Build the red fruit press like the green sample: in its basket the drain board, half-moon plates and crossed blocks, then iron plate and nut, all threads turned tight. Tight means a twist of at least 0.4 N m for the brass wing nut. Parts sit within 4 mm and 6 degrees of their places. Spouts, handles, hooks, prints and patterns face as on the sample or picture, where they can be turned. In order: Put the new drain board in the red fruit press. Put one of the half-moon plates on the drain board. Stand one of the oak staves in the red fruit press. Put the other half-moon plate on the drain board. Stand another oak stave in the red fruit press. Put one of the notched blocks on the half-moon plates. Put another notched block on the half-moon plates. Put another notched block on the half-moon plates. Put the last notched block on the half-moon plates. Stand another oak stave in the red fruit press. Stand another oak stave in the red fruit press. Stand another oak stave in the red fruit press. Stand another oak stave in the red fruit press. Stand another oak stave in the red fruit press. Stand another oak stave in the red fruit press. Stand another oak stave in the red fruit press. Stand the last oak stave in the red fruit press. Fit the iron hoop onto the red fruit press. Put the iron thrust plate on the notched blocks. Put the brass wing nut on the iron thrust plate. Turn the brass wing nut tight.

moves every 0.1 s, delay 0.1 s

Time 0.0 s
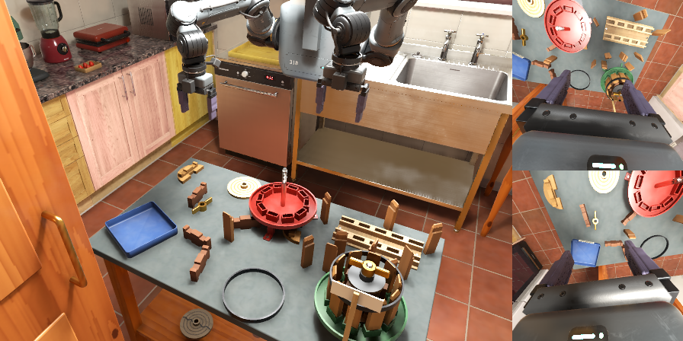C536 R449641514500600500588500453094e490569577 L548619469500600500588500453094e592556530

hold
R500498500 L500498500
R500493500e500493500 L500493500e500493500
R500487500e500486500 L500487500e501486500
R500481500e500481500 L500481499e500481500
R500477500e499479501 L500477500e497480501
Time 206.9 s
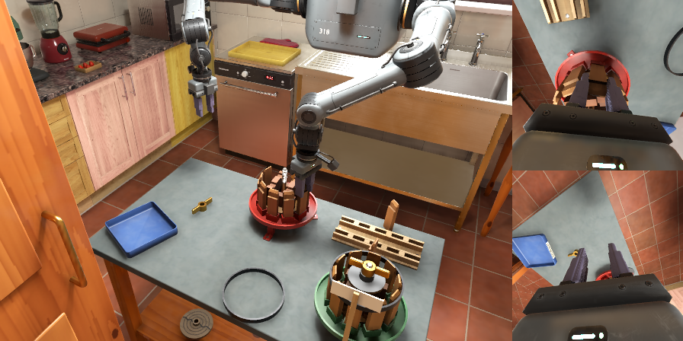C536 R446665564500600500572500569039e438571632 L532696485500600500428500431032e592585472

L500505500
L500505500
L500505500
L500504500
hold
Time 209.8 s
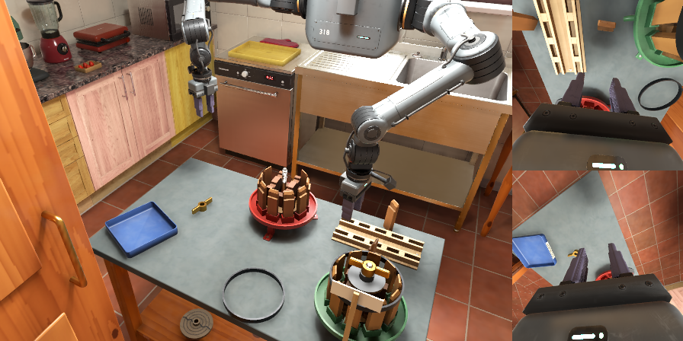C536 R447665564500600500572500569039e438572632 L567694455500600500436500423047e625579464

L527520478500497500500e517517503
L514521489
L505511496
hold
hold
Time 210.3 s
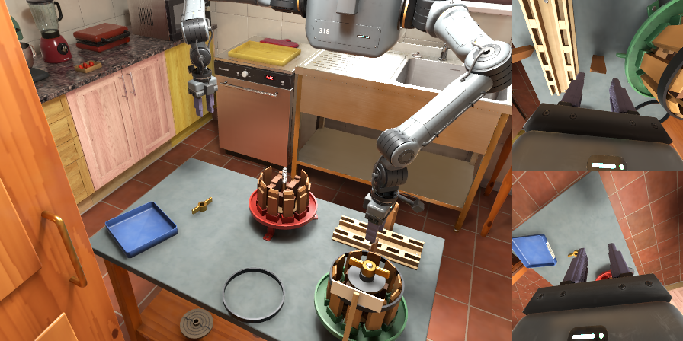C536 R446665564500600500572500569039e437571632 L580702444500600501440500420047e633585465

hold
hold
L500503500
L500506500
L500513501
L499518500
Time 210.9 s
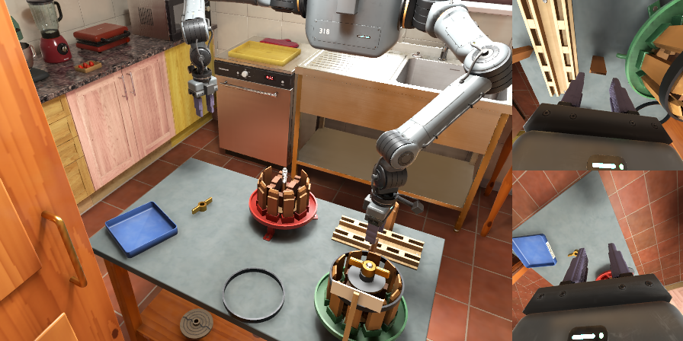C536 R446665564500600500572500569039e438571632 L580704444500600500440500420047e633585465

L499522501499500499500
L500521501
L500515501500501500500
L500507499
L501503499
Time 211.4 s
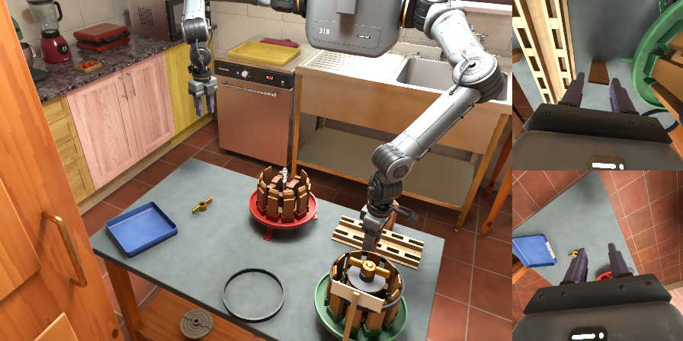C536 R446665564500600500572500569039e437571632 L580713445500600500439500421047e629592466

hold
L500500500
L499499500500500500460
L499499500500500500460
L500500500500500500460
hold
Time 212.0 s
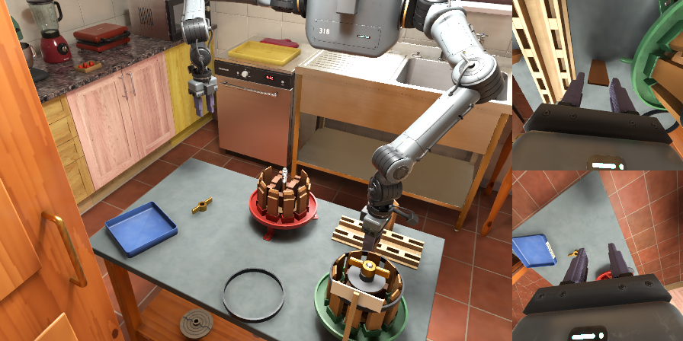C536 R446665564500600500572500569039e437571632 L580714444500600500439500421047e628593466

L500500500500500500460
L500500500500500500490
L500500500500500500490
L500500500500500500490
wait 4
L498483503500501500500
L495466508500504500500
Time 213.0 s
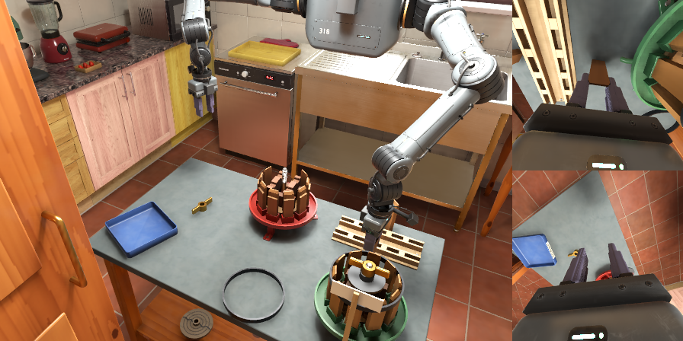C536 R446665564500600500572500569039e437571632 L580714444500600500439500421032e628593466

L487458518500510500500e506471495
L478458531500517500500
L473460538500521500500
L472462541500522500500
L471464542500522499500
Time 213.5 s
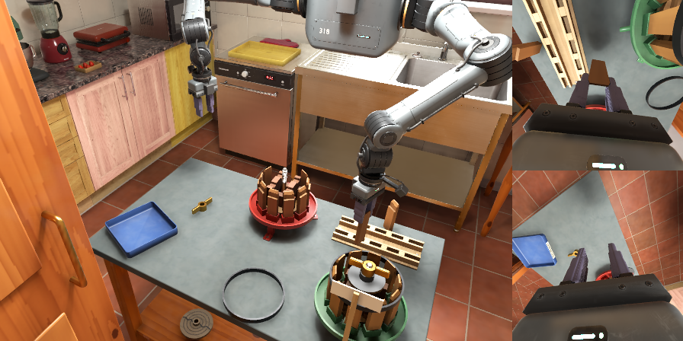C536 R446665564500600500572500569039e438571632 L571693457500600499422499437032e630579464

L470464543501523499500e474477499
Re500501500 L470465543501523500500e471477501
L470467543500523500500e470480503
L468472545500524500500e463483506
L467477547501526499500e458487509
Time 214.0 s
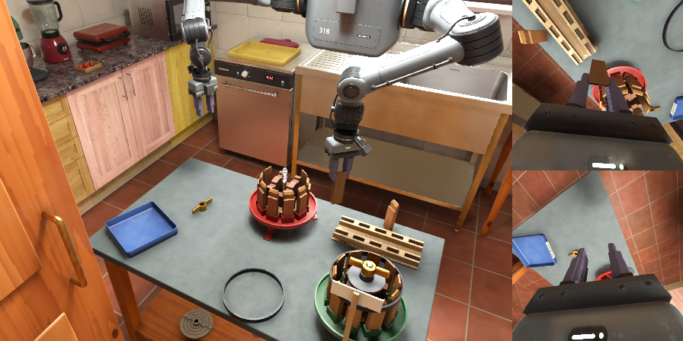C536 R446665564500600500572500569039e438571632 L555673480500600499403499476032e617567464

L465481548501526500500e454488513
L466483550500526500500
L465483550500527500500
L467485548500525500500
L473492538500520500500
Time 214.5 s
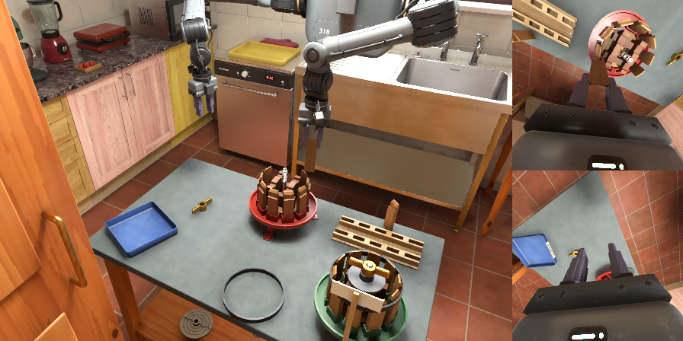C536 R446665564500600500572500569039e438572632 L536662507500600499403500526032e591561472

L481501527501515500500
L490515514501508501500
L497526504
L500532501500500500500e492518504
Re500499500 L500533500
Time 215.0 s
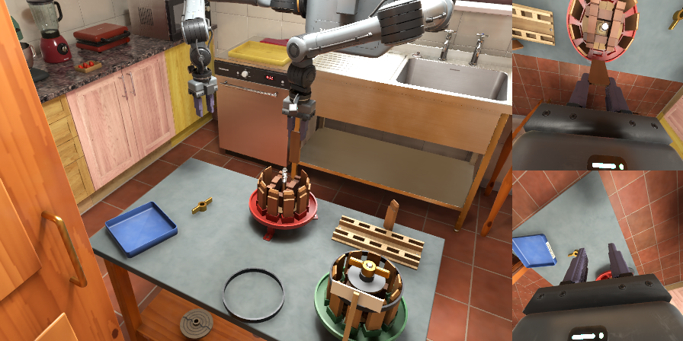C536 R446665564500600500572500569039e438572632 L528667520500600500412500548032e579564479

L500533500
L500533499
L500532500
L500529500
L500520500
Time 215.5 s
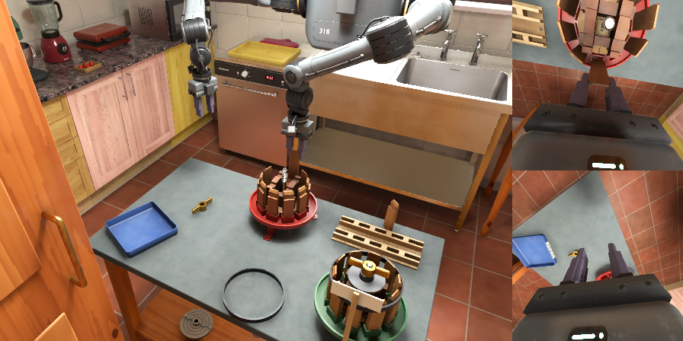C536 R446665564500600500572500569039e438571632 L528685520500600499412500548032e575575481

L500511500
L500504499
hold
hold
hold
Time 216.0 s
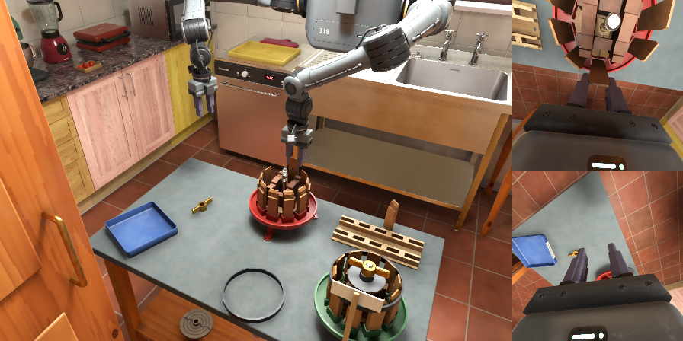C536 R446665564500600500572500569039e438571632 L528691520500600499412500547032e575579482

hold
L500500501
L500500502
L500501502
L500503501
L500505500
L500505500
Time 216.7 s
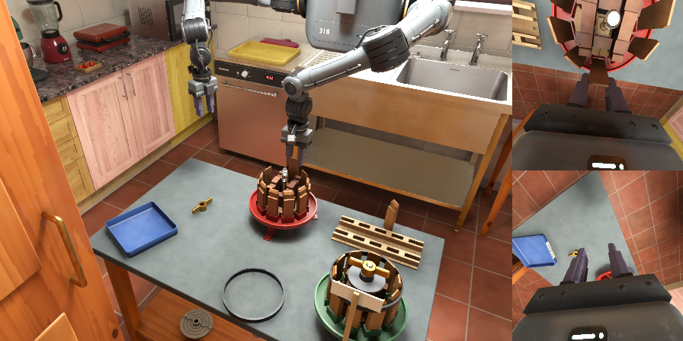C536 R446665564500600500572500569039e438571632 L528691520500600499412500547032e575580482

L501505500
L501505500
L500505500
L500505500
L500505500
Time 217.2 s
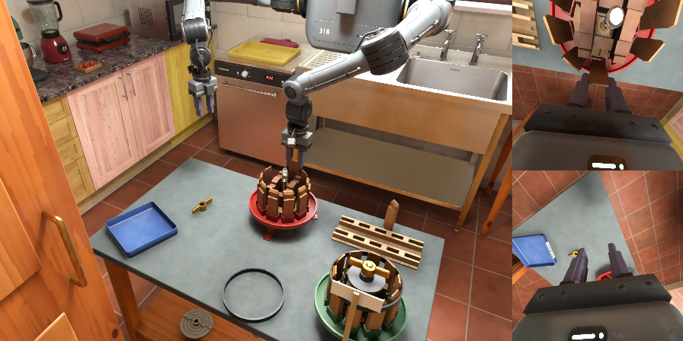C536 R446665564500600500572500569039e438571632 L528694520500600499412500547032e574582483

L500504500
L500504501
L500505500
L500505500
L500505500
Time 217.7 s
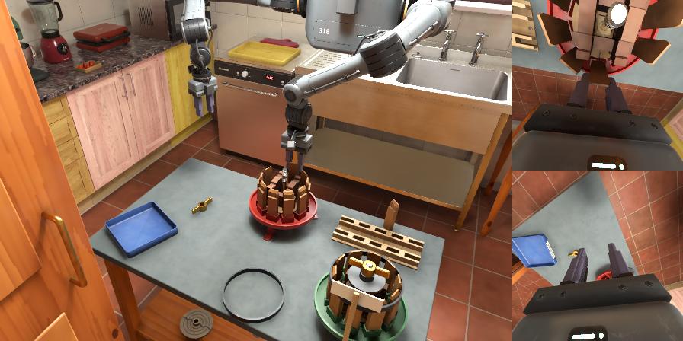C536 R446665564500600500572500569039e438571632 L528697520500600499412500548032e574584483

L500505500
L500505500
L500504500
hold
hold
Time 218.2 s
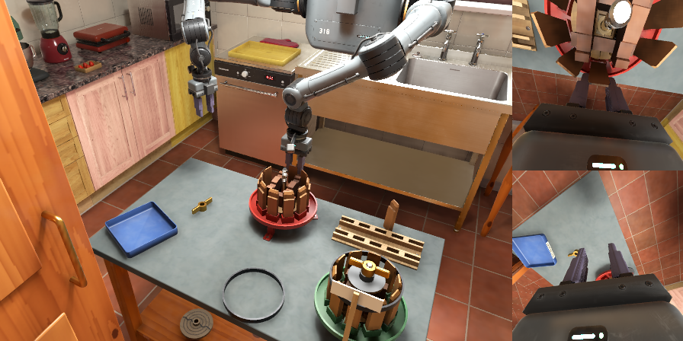C536 R446665564500600500572500569039e438571632 L528699520500600499412500547032e574585484

L500500500
hold
hold
hold
L500500500500500500510
L500500500500500500507
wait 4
L500498500
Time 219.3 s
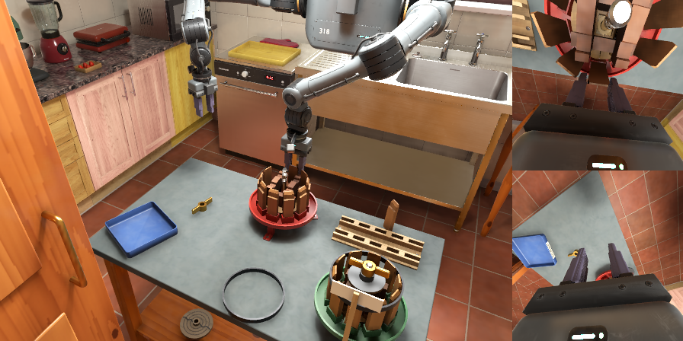C536 R446665564500600500572500569039e438571632 L528699520500600499412500547039e574585484

L500494500
L500484500
L500467500
L503458498500501500500
L512466495500504500500
